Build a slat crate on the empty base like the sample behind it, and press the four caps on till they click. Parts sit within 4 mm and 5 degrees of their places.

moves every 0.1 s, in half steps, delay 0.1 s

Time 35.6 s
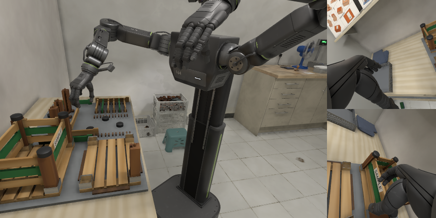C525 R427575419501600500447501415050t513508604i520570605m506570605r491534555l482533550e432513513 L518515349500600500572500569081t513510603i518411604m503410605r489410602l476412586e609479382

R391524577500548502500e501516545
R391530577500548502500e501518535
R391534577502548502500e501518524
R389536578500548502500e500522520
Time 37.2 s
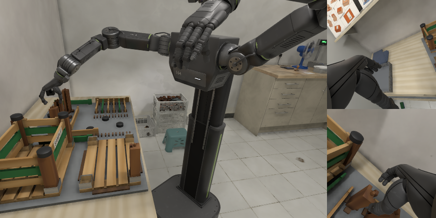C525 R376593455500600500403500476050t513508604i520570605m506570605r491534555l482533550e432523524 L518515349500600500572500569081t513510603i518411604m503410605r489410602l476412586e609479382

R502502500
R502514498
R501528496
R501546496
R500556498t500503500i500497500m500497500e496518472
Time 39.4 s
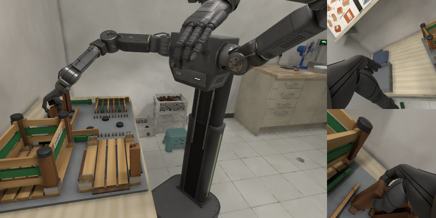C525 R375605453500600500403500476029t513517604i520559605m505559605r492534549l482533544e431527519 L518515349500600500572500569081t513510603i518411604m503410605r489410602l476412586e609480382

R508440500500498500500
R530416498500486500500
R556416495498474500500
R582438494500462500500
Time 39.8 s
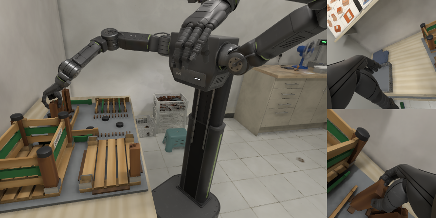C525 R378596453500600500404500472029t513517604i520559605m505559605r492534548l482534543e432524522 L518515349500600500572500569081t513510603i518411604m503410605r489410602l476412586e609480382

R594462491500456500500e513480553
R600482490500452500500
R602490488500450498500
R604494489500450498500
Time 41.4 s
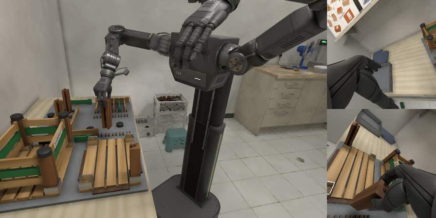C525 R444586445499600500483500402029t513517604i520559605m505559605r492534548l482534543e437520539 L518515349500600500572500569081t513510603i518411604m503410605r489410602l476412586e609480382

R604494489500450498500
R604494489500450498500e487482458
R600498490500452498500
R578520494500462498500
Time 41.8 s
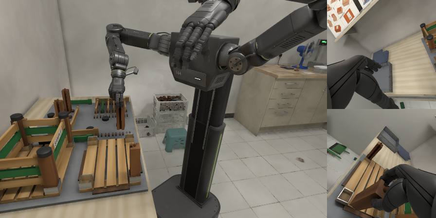C525 R460585443500600501511501401029t513517604i520559605m505559605r492534548l482534543e435518534 L518515349500600500572500569081t513510603i518411604m503410605r489410602l476412586e609480381

R553542498500476500500
R527540501500488500500
R513524502
hold
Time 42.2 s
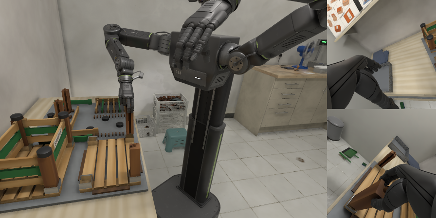C525 R469591442500600501525501403029t513517604i520559605m505559605r492534548l482534543e433519527 L518515349500600500572500569081t513510603i518411604m503410605r489410602l476412586e609479381

hold
hold
hold
R498500500496502501500
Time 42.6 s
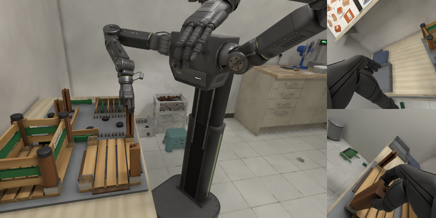C525 R469591442500600501526501403029t513517604i520559605m505559605r492534548l482534543e433520527 L518515349500600500572500569081t513510603i518411604m503410605r489410602l476412586e609479381

R498502500494502501500
R498506502
R500508502
R500512502
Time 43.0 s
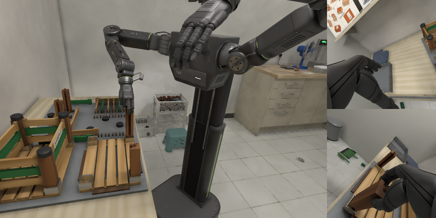C525 R469592442499600498525499403029t513517604i520559605m505559605r492534548l482534543e433521528 L518515349500600500572500569081t513510603i518411604m503410605r489410602l476412586e609479381

R500514502
R500522502
R503528504
R503532504
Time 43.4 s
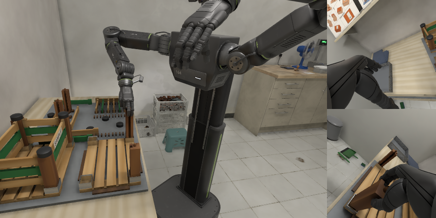C525 R469595442499600498525499403029t513517604i520559605m505559605r492534548l482534543e433522528 L518515349500600500572500569081t513510603i518411604m503410605r489410602l476412586e609479381

R503530504
R502522502
hold
hold
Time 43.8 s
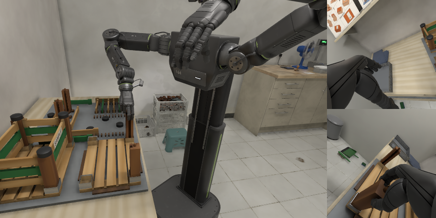C525 R469600442499600498525499403029t513517604i520559605m505559605r492534548l482534543e432526527 L518515349500600500572500569081t513510603i518411604m503410605r489410602l476412586e609479381

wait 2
Rt500508499i499496499m500496499
Rt499500500i500499500m500499500
Rt500499500i500501500m500501500
Rt500499500i500502500m500502500
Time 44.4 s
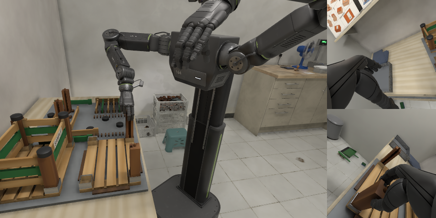C525 R469600442499600498525499403031t512515605i520559605m506559606r492534548l482534543e432526526 L518515349500600500572500569081t513510603i518411604m503410605r489410602l476412586e609479381

Rt500499500i500503500m500503500
Rt500498500i500503500m500503500
Rt500496500i500505500m500505500r500500502l500500502
Rt500498500r500499503l500499503
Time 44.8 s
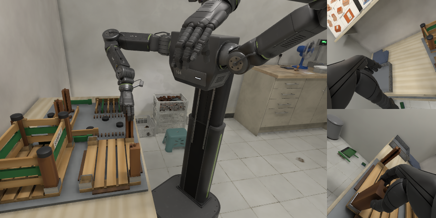C525 R469600442499600498525499403036t512514605i520563605m506563606r492534548l482534543e432526526 L518515349500600500572500569081t513510603i518411604m503410605r489410602l476412586e609479381

Rl500499502
Rr500500505l500499504
R500484502t500496500i500505500m500505500r500500504
R500458502e502470508
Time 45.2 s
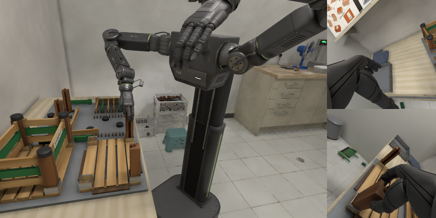C525 R469600442499600498525499403041t512512605i520566605m506566606r492534552l482533547e432526526 L518515349500600500572500569081t513510603i518411604m503410605r489410602l476412586e609479381

R498424502498502500500r500500502e506454519
R493394506498504500500l501500501e512440530
R473398520500512500500e519454555
R443426542500524500500e530494588
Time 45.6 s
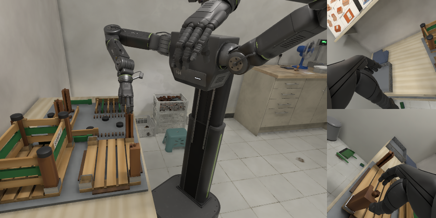C525 R468587443499600497523498403050t512508605i520571605m506571606r492534555l482533549e433520529 L518515349500600500572500569081t513510603i518411604m503410605r489410602l476412586e609479381

R415464562502536500500
R397492576502544500500
R390504580502546500500
R388510580502548500500
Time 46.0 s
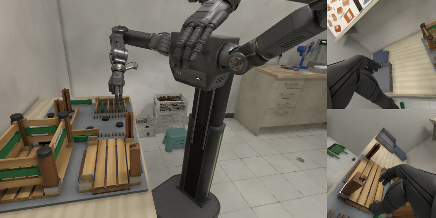C525 R454581452499600498503498400050t512508605i520571605m506571606r492534555l482533550e439521546 L518515349500600500572500569081t513510603i518411604m503410605r489410602l476412586e609480381

R387510578502548500500
R389512578502548502500
R389512578502546502500
R387512578502546502500
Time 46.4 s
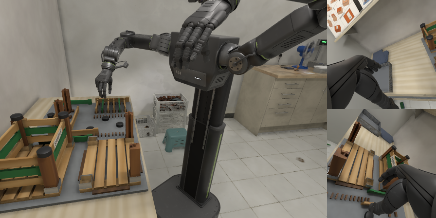C525 R435582465499600499476499403050t512508605i520571605m506571606r492534555l482533550e448527560 L518515349500600500572500569081t513510603i518411604m503410605r489410602l476412586e609480381

R387512578502548500500
R388510580502548502500
R388510580502548502500
R388510580500548502500
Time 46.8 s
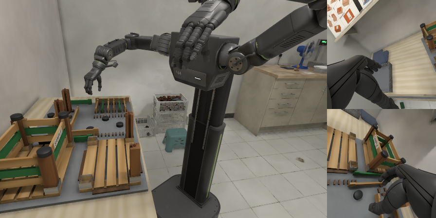C525 R417584478500600499451499413050t512508605i520571605m506571606r492534555l482533550e455530567 L518515349500600500572500569081t513510603i518411604m503410605r489410602l476412586e609480381

R387512578500548502500e509508504
R387512578502548502500
R387510578502548502500
R388510580502548502500
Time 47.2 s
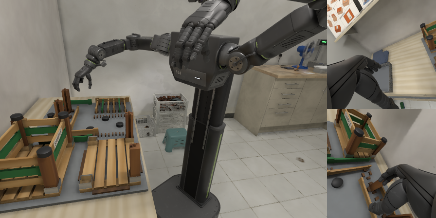C525 R398586491500600499430500429050t512508605i520571605m506571606r492534555l482533550e456531569 L518515349500600500572500569081t513510603i518411604m503410605r489410602l476412586e609479381

R387510578502548502500
R387510578502548502500
R387508578502548502500
R387508578502548502500
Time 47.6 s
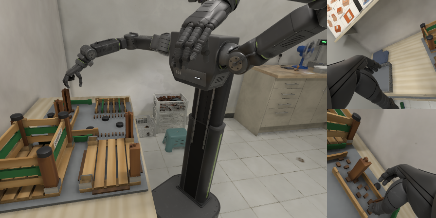C525 R379588504501600500413501451050t512508605i520571605m506571606r492534555l482533550e454530566 L518515349500600500572500569081t513510603i518411604m503410605r489410602l476412586e609479381

R400514569500542502500
R421526555500534502500
R448528537502522502500
R474520522503512504500
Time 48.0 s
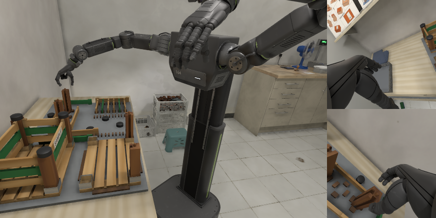C525 R363591514502600499404501472050t512508605i520571605m506571606r492534555l482533550e448527560 L518515349500600500572500569081t513510603i518411604m503410605r489410602l476412586e609479381

hold
hold
hold
hold
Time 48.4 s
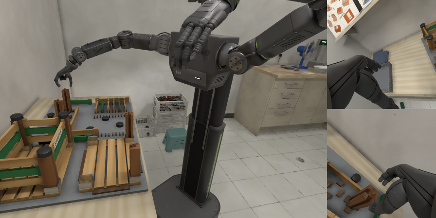C525 R360593516500600500403500475050t512508605i520571605m506571606r492534555l482533550e446527557 L518515349500600500572500569081t513510603i518411604m503410605r489410602l476412586e609479381

hold
hold
R504498497
R504498497
hold
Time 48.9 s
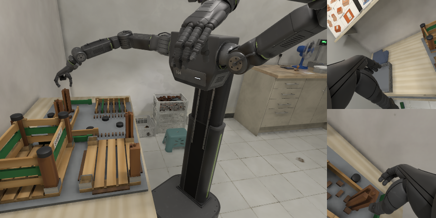C525 R360593516500600500403500475050t512508605i520571605m506571606r492534555l482533550e446527557 L518515349500600500572500569081t513510603i518411604m503410605r489410602l476412586e609479381

hold
hold
R502512500500502500500
R500526498
R500546498
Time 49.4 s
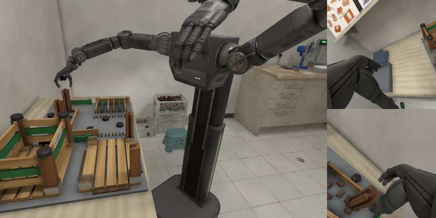C525 R360594516500600500403500476050t512508605i520571605m506571606r492534555l482533550e446527557 L518515349500600500572500569081t513510603i518411604m503410605r489410602l476412586e609479381

R500558500t500503500i500497500m500497500
R502554502t500508500i500491500m500491500
R502540502t500512500i500488500m500488500
R504520501t500511500i500488500m500488499
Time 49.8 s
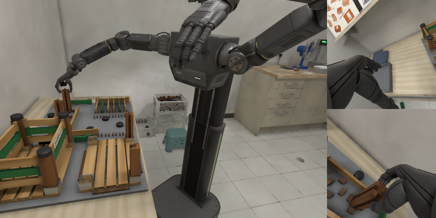C525 R360603516500600500403500476040t512513605i520565605m506565606r492534555l482533550e443528554 L518515349500600500572500569081t513510603i518411604m503410605r489410602l476412586e609479381

Rt500504500i500495500m500494500
R504500499t501500500i500499500m500499500
Rt501505499i499498499m499497499r500500499
Rt501512497i499495498m499495497r500500497l500500498
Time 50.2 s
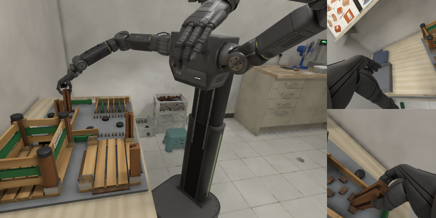C525 R360605516500600500403500476029t512517605i520559605m506559606r492534555l482533550e443529553 L518515349500600500572500569081t513510603i518411604m503410605r489410602l476412586e609479381

Rt501514496i499494498m499493497
R502482500l501500498
R504452499t501511497i499493499m500493498r500500498l501500498
R517426484498496500500r500500498
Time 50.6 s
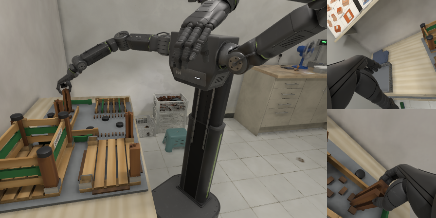C525 R360604516500600500403500476022t513523603i519557604m505557604r492534553l483533547e443529553 L518515349500600500572500569081t513510603i518411604m503410605r489410602l476412586e609479381

R537412462498488498500t501510498r500500498l500500498
R560424435500478498500t501511498r500500498l500500498
R578446411500470500500
R590470398500464500500r500500498l500501498
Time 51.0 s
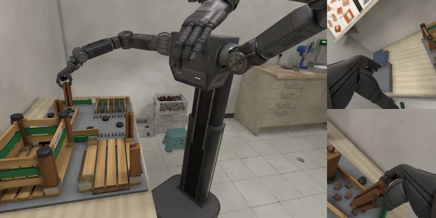C525 R366591509500600500405500469021t513522604i519556605m505556605r492533550l483533545e447527558 L518515349500600500572500569081t513510603i518411604m503410605r489410602l476412586e609479381

R596482391500462500500
R598488390500462498500
R598488390500462498500t501511497i500493498r499501499l500501499
R598490390500462498500
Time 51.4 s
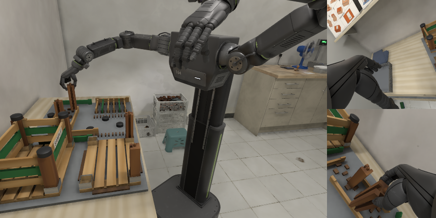C525 R381588491500600500414500450021t513523604i519557605m505556605r492533549l482534544e448527560 L518515349500600500572500569081t513510603i518411604m503410605r489410602l476412586e609479381

R598490388500462498500
R597492386500462498500
R595490385498462498500r500501499l500501500e468484451 Le496500499
R591492384498462498500
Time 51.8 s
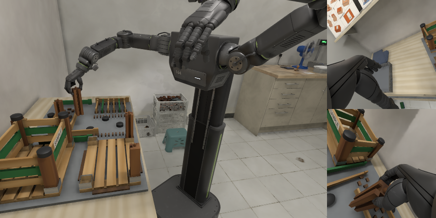C525 R397587472500600501426501432021t513523604i520556605m505556605r491534548l482534543e445527556 L518515349500600500572500569081t513510603i518411604m503410605r489410602l476412586e609479381

R586490383500462500500
R584492381500460500500
R579492378500460500500
R575494377498460498500e463482399
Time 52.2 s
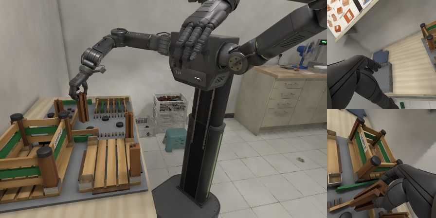C525 R411585452500600501443501418021t513523604i520556605m505556605r491535547l482535543e439524545 L518515349500600500572500569081t513510603i518411604m503410605r489410602l476412586e609479381

R570494374498460498500e467480388
R566494372498460498500e473480379
R564496371500458500500
R559496368500458500500
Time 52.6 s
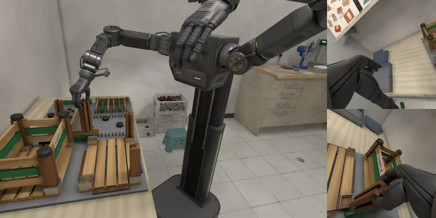C525 R422585431501600501464501407021t513523604i520556605m505556605r491535547l482535543e433520527 L518515349500600500572500569081t513510603i518411604m503410605r489410602l476412586e609479381

R555496367498458500500
R550496365498460500500
R548498366498460500500
R546498366498460500500e524522367
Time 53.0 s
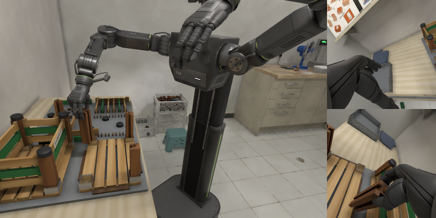C525 R431585408500600501488501401021t513523604i520556605m505556605r491535547l482535543e431520506 L518515349500600500572500569081t513510603i518411604m503410605r489410602l476412586e609480382

R544498365498460500500e535532362
R544498365498460500500e547538362
R544500365498458500500e566550360
R540512384498464500500e572554371
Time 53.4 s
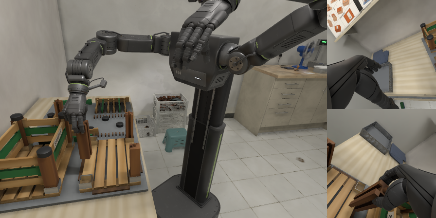C525 R438585385500600502511502401021t513523604i520556605m505556605r491535547l482535543e437524483 L518515349500600500572500569081t513510603i518411604m503410605r489410602l476412586e609479381

R530536418496474501500e563554406
R518546458
R505534487498494500500
hold
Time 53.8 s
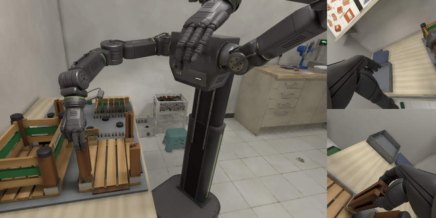C525 R443590371500600501526501403021t513523604i520556605m505556605r491535547l482535543e447533465 L518516348500600500572500569081t513510603i518411604m503410605r489410602l476412586e609479381

hold
hold
hold
hold
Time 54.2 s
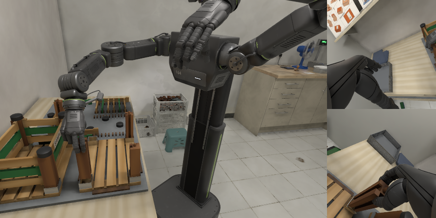C525 R443591371500600501526501404021t513523604i520556605m505556605r491535547l482535543e448534464 L518515349500600500572500569081t513510603i518411604m503410605r489410602l476412586e609479381

hold
R499498506
R498498509
hold
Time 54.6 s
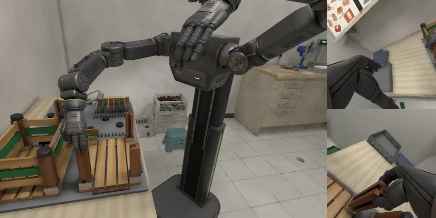C525 R443591371500600501526501404021t513523604i520556605m505556605r491535547l482535543e448534464 L518515349500600500572500569081t513510603i518411604m503410605r489410602l476412586e609479381

hold
hold
R502502502498500500500
R502506500
R502510500
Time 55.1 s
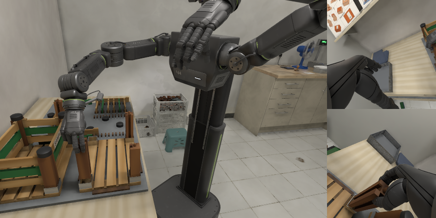C525 R443592371500600500526500404021t513523604i520556605m505556605r491535547l482535543e447534465 L518515349500600500572500569081t513510603i518411604m503410605r489410602l476412586e609479381

R500512500
R500514502
R500516502
R501522504
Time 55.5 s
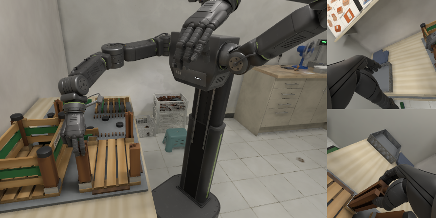C525 R443594370500600500526500404021t513523604i520556605m505556605r491535547l482535543e448536464 L518515349500600500572500569081t513510603i518411604m503410605r489410602l476412586e609479381

R501526504
R501530504
R501530504
hold
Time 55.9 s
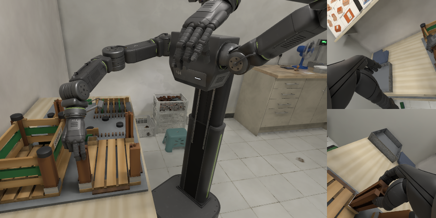C525 R443599370500600500526500404021t513523604i520556605m505556605r491535547l482535543e449539463 L518515349500600500572500569081t513510603i518411604m503410605r489410602l476412586e609479381

R501510506
hold
hold
hold
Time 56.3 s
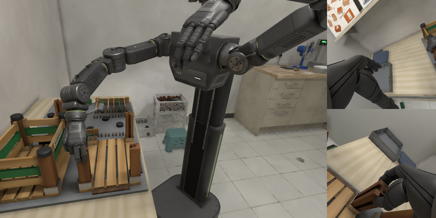C525 R443601370500600500526500403021t512522604i520556605m505556605r491535547l482535543e450540463 L518515349500600500572500569081t513510603i518411604m503410605r489410602l476412586e609479381

Rt501508498i499494498m500495498r500501500
Rt500503500i500498500m500498500
Rt500499500i500501500m500501500r500499500
Rt500499500i500502500m500502500r500499500
Rt500498500i500502500m500502500
Rt500497500i500503500m500503500
Rt500493500i500506500m500506500r500500501l500499501
Rt500490500i500507500m500507500l500500502
Rt501489501r500499505l500499503
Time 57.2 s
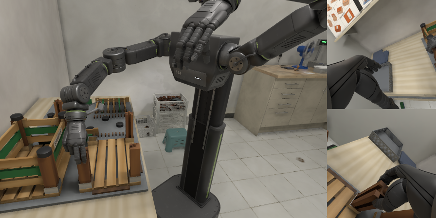C525 R443601370500600500526500404031t512519604i520562605m505562605r492535548l482535543e450540463 L518515349500600500572500569081t513510603i518411604m503410605r489410602l476412586e609479381

Rt501490501m500503500r500499504l501498503
R501494504t501491501i500502500m500502500l501498504
R501470504t501489500i500505500m500505500r500500502
R499438504t500498500r500500502l500500503
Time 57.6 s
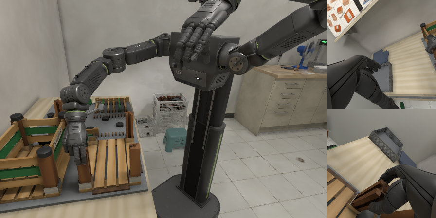C525 R443601370500600500526500404046t513508605i520566605m505566605r492534552l482533548e450540463 L518515349500600500572500569081t513510603i518411604m503410605r489410602l476412586e609479381

R497404507t500501500e484444509
R491386516500506500500t499504500r500500502e475430519
R474398544500518500500e457428551
R452424575500532500500e445438583
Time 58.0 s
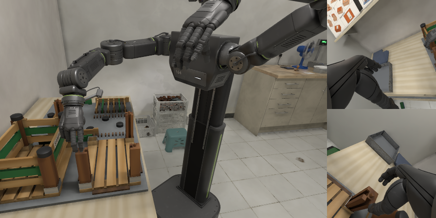C525 R442586371499600500525500403051t513507605i520570605m505570605r492534554l482533550e447532465 L518515348500600500572500569081t513510603i518411604m503410605r489410602l476412586e609479381

R434452599500540498500r500500501e443446601
R427468611500544498500
R425478613500546498500
R427482613500548500500
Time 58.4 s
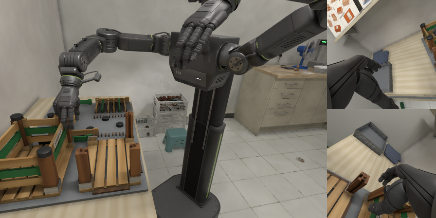C525 R431577387499600499502499400050t512508605i520570605m505570605r492534556l482533550e437522481 L518515349500600500572500569081t513510603i518411604m503410605r489410602l476412586e609479382

R429484610502548500500
R429488610502548500500e484472593
R427492611502548500500e489478588
R427494611500548500500e493484587
